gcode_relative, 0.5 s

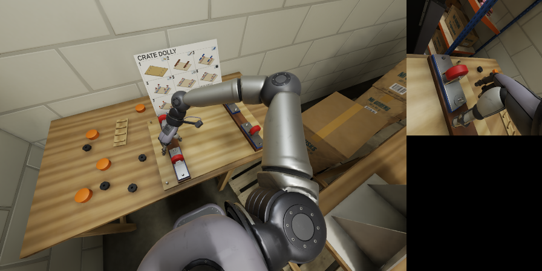R 416 -14 85, 0 0 -100, -42 91 0, 54, tips 14 -6 105, 12 85 105, 6 36 62, -8 33 56. Base. Head -23 57. Camera 115 -29 593, 50 -21 -84, -39 -92 0

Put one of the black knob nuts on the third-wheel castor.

G91 G1 X-1.2 Y16.6 Z10.8 A0.4 B-0.7 C-0.5 S43.6
M100 (thumb) -0.5 13.2 1.0
M100 (index) 0.1 -11.3 0.7
